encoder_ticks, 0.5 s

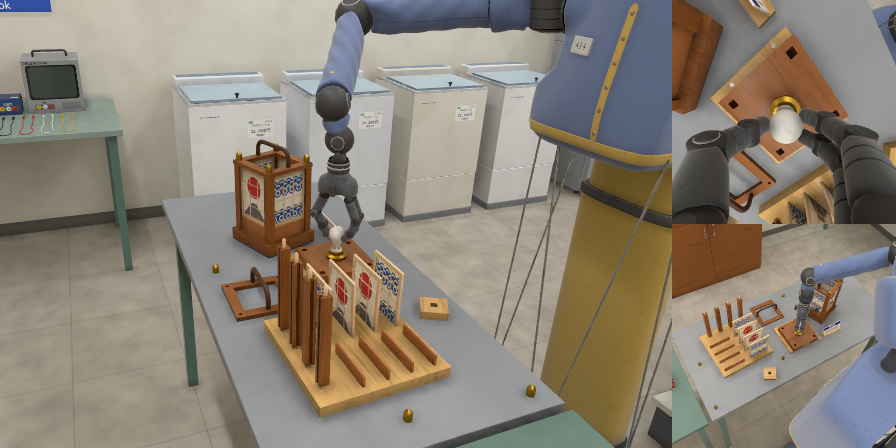R joints 82 51 -109 107 -67 -12 11, 659 -329 920, 0 1 -100, -68 73 1, 36, tips 0 -29 176, 15 29 178, -15 29 178. Torso joints 915. Base. Camera 1362 958 1620, -43 -80 -42, -89 46 4
2975,2634,806,3266,1290,1907,2172,36,0,-29,176,15,29,178,-15,29,178,915,0,0,2048

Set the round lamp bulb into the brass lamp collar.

2930,2644,871,3264,1258,1890,2795,20,0,-16,172,15,16,174,-15,18,175,915,0,0,2048
